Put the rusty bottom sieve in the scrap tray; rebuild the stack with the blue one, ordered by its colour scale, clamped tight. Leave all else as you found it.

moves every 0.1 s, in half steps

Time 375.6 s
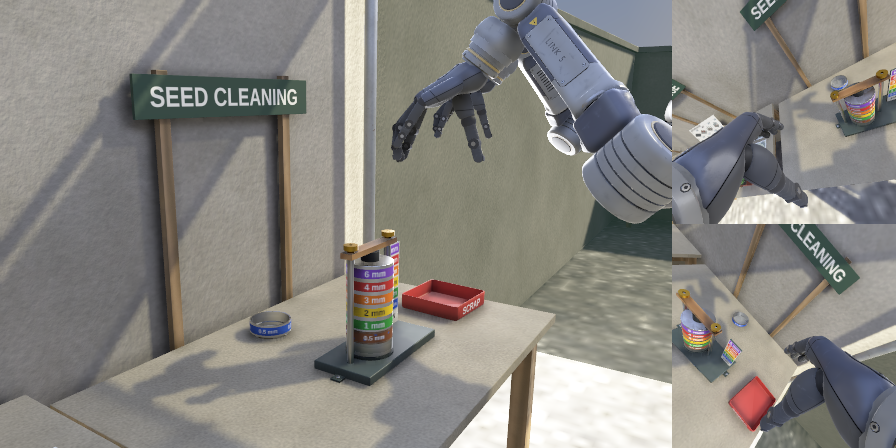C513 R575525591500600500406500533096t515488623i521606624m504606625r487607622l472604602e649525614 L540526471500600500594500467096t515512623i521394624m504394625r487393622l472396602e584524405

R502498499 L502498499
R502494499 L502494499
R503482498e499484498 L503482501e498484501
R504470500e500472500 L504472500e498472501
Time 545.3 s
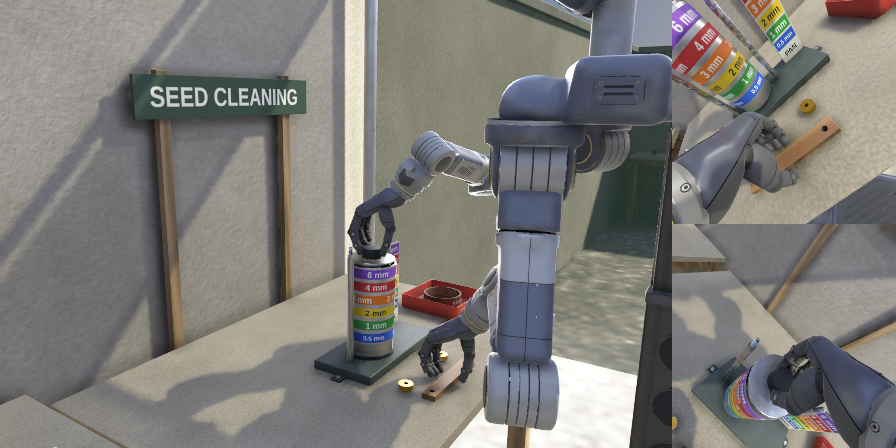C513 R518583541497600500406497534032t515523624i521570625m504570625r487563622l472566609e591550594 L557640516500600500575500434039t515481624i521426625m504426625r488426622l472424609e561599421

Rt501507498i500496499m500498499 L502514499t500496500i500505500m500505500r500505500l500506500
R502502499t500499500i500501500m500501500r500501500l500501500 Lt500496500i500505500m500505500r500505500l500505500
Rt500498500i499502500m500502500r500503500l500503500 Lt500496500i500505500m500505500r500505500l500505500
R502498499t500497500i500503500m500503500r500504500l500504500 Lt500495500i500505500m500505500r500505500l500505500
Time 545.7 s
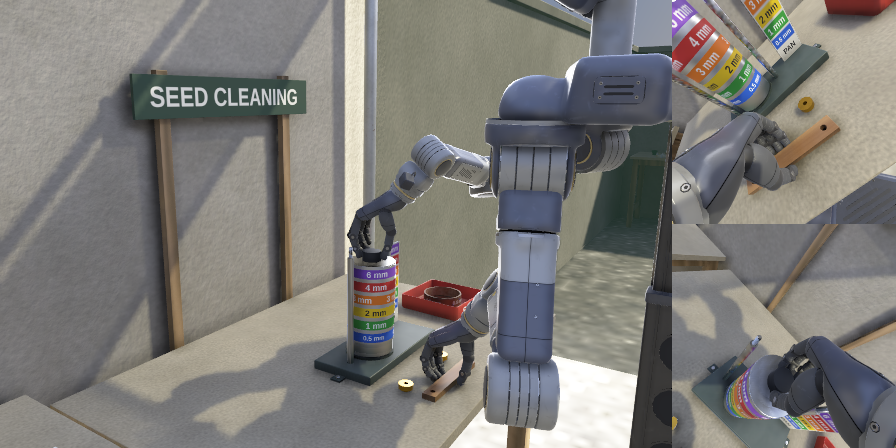C513 R519584541497600500406497534036t515521624i521572626m504572626r487565622l472567609e592551594 L558641516500600500575500434028t515476625i521433625m504433625r488432622l472431609e561599421

R502492499t500496500i500504500m500504500r500505500l500505500 Lt500495500i500505500m500505500r500505500l500505500
R502486499t500489500i500510500m500510500r500517500l500516500 Lt500495500i500503500m500505500r500505500l500505500
R502480499t500491500r500514500e494482502 Lt500495499i500503499m500501500r500505500l500504500
R505474497t500494500r500512500 Lt501484495i500508497m500503498
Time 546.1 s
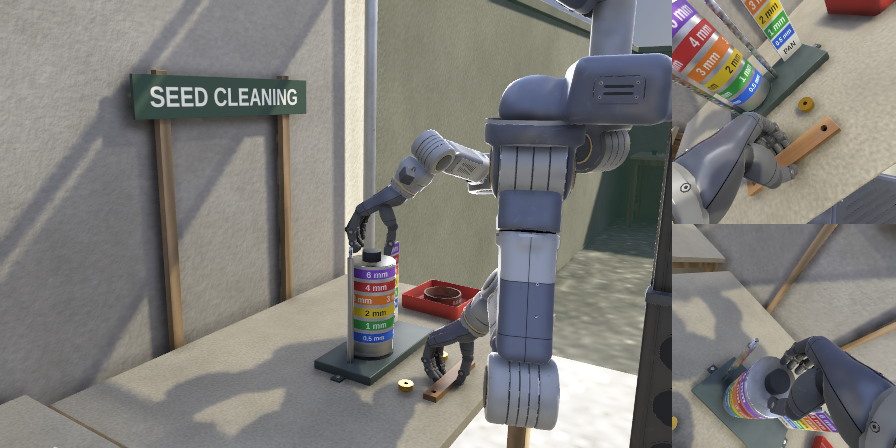C513 R519581541497600500406497534055t515511624i521582626m504582626r487580622l472583609e591550594 L557641516500600500575500434025t515475625i521434626m504436626r488438622l472437609e561599421

R518470488t500499500l501504500 Lt502473491i499513496m500505497r500503499
R535470474t500506501i500496500m500495500r500496500l501496500 Lt503471489i499515495m500507497r500504498
R558480458t500507501 Li499516495r500505498l500501500
R580492448500498500500t500505500i500495500m500495500l500495500e487498492 Lt502472490m501508497
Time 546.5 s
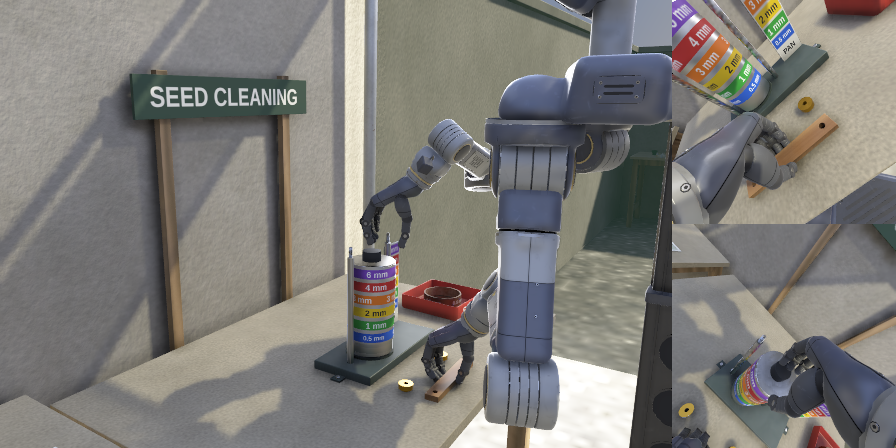C513 R526576536496600500406497534049t515515625i521580626m504579626r487579622l473581609e589548593 L558642516500600500575500434022t516472624i521434625m504436625r487438622l472438609e561599421

R594502460502492499500t500504499i500498499m500499499e508504504 Lt501473490r501504499
R596512488501486497500t501512498i500493499m500496499e545514520
R579524534501480497500t500499500i500499500m500499500e607520543 L500498500
R560532570501474497500t500497500e666524549 L501494502
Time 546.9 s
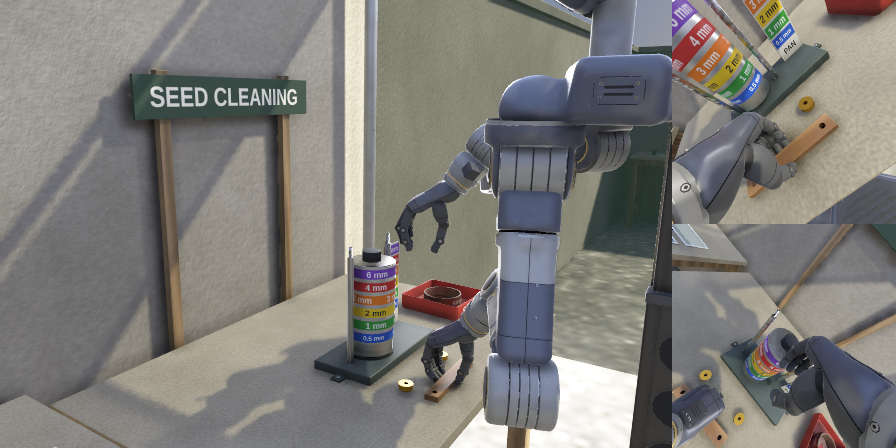C513 R546580536497600501403497522038t515521624i521575625m504575625r487577622l473579609e600550598 L557641516500600500575500434022t516472624i521434625m504436625r488438622l472439609e561599421

R550534584501470497500e697524533 L501486502
R547532587499470498500e702516505 L503478501
R545534588499470498500e688500481 L499462498
R544534589501470497500 L497442499
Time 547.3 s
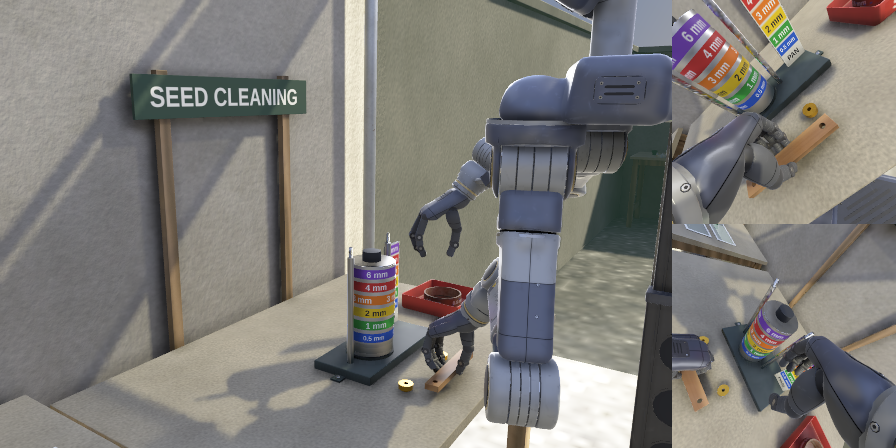C513 R556588556499600499400499500043t515517624i521576626m504576625r487577622l473579609e642553600 L557635516500600500575500434022t516472624i521434625m504436625r488438622l472439609e561599422

R541532588502470499500 L489418505t500473490
R539530585502472499500 L482402510
R533526570502482499500 L477394513
R524520549500490500500 L474392515500498500500
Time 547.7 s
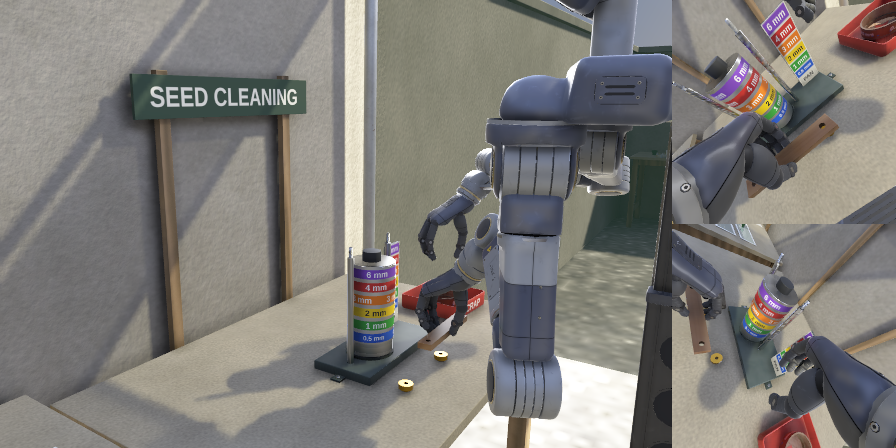C513 R564594572500600500401500483044t515517624i521576626m504576625r487577622l473579609e664550592 L553614519500600500575500434022t516472624i521434625m504436625r488438622l472439609e565602431

R515510526 L474392518
L472392516500498500500
L474392515e531488631
L472392516499498503500e537472639
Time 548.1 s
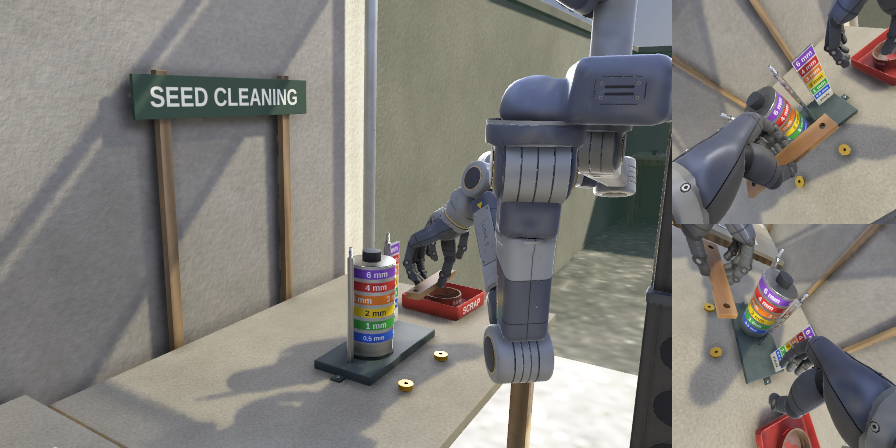C513 R565595575500600499402500482044t515517624i521576626m504576625r487577622l473579609e667551590 L547590523500600500576500435022t516472624i521434625m504436625r488438622l472439609e571602456

L470398520t499473491e561452640
L467406523500498500500e577432634
L454426532e564424616
L429452546e538426595
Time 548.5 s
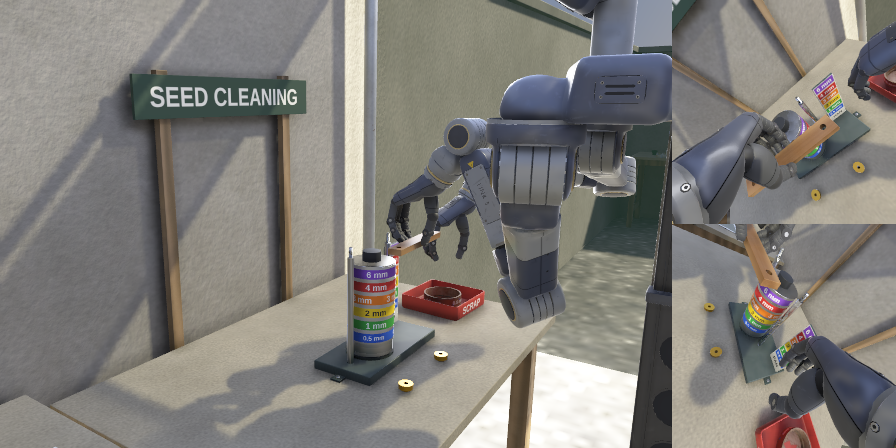C513 R565595575500600500402500482044t515517624i521576626m504576625r487577622l473579609e667551590 L538572530501600500577499436022t515473624i521435625m504436625r488438622l472439609e584589485

L418478553e519436574
L416496555e493454553
L428504547e476472536
L444504535
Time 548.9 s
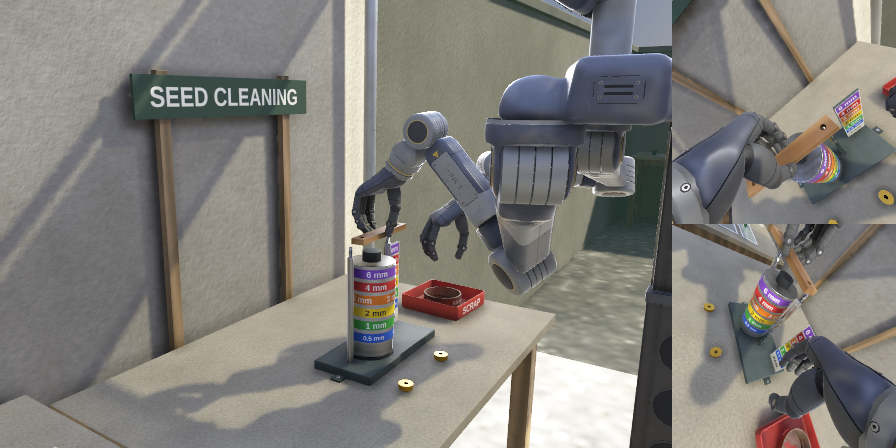C513 R565595575500600500402500482044t515517624i521576626m504576625r487577622l473579609e666551590 L521572541501600499577499436022t515473624i521435625m504436625r488438622l472439609e584578498

L466502521
hold
L497498499
L501498497
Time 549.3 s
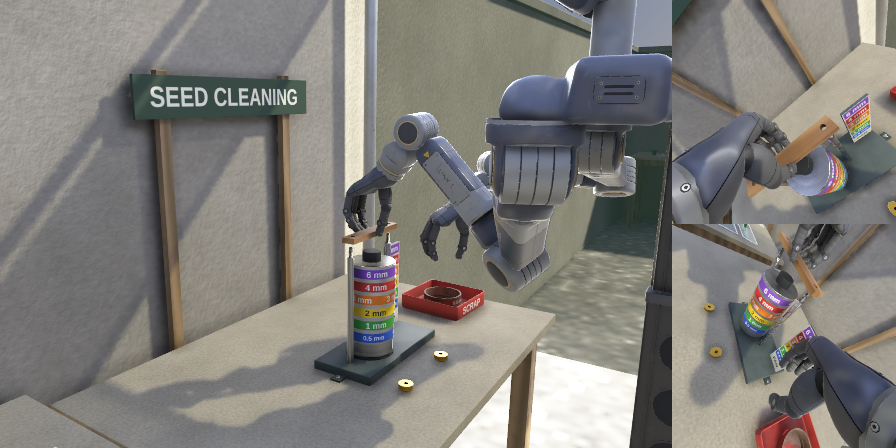C513 R565595574500600500402500482044t515517624i521576626m504576625r487577622l473579609e667551590 L518572543500600500577500436022t515473624i521435625m504436625r488438622l472439609e582577500

hold
hold
hold
R498500497
L501498494
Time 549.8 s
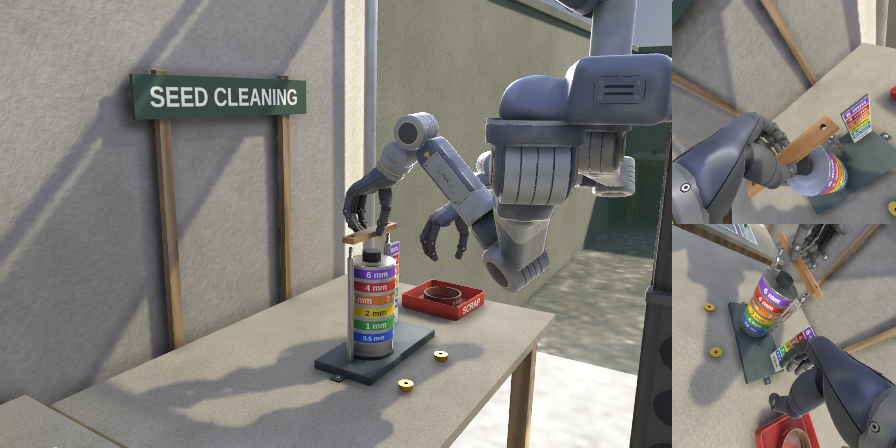C513 R564595574500600500402500482044t515517624i521576626m504576625r487577622l473579609e666551591 L518572543500600500577500436022t515473624i521435625m504436625r488438622l472439609e582577499

hold
R501498497
hold
L501500497
L497506499500502500500
L497512499502504499500
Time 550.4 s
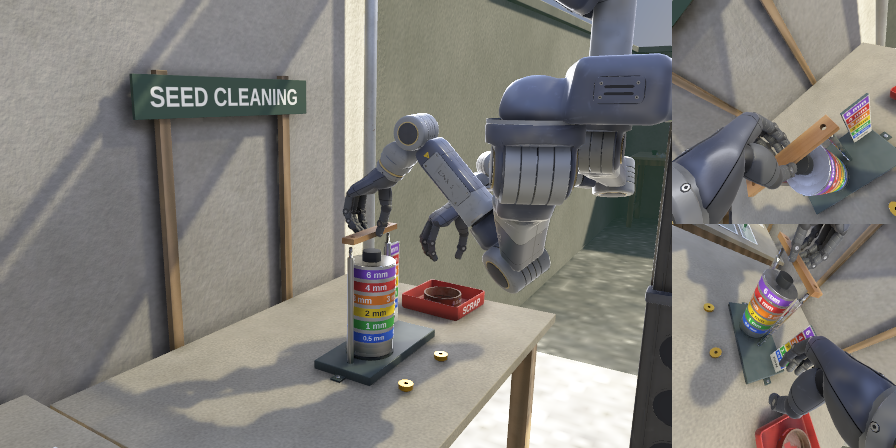C513 R564595574500600500402500482044t515517624i521576626m504576625r487577622l473579609e666551591 L518572543500600500576500436022t515473624i521435625m504436625r488438622l472439609e582577499

L499512498t499472490i500516495m500507498r500505498
L501508497
L501506497
L501506497
